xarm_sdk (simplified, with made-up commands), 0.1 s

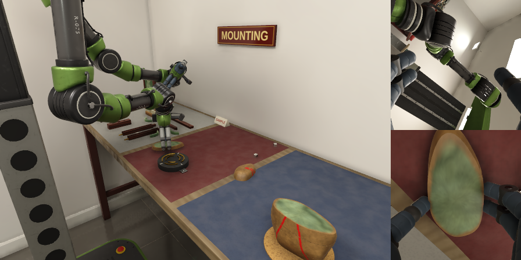R 372 -52 21, -1 -1 -100, -46 -89 1, 58, tips 0 -37 145, 12 38 146, -12 37 146. L 479 19 283, -65 -76 0, 50 -42 76, 91, tips 0 55 145, 12 -54 146, -12 -54 146. Base. Camera -94 -930 480, 53 76 -38, 81 -59 -4
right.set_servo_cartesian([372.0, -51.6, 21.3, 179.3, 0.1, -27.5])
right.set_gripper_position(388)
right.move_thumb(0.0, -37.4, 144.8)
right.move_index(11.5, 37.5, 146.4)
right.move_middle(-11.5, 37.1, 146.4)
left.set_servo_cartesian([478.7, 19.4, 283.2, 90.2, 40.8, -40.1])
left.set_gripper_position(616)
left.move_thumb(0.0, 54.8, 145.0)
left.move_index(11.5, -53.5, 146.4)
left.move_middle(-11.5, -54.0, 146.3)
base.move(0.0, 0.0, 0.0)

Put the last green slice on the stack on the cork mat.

right.set_servo_cartesian([374.2, -65.2, 52.7, 178.9, 0.5, -29.5])
right.set_gripper_position(289)
right.move_thumb(0.0, -14.3, 139.5)
right.move_index(11.5, 18.5, 142.4)
right.move_middle(-11.5, 18.1, 142.5)
left.set_servo_cartesian([478.4, 19.3, 283.3, 90.3, 40.8, -40.1])
left.set_gripper_position(621)
left.move_thumb(0.0, 55.1, 144.9)
left.move_index(11.5, -53.6, 146.3)
left.move_middle(-11.5, -54.2, 146.1)
base.move(0.0, -0.1, 0.0)
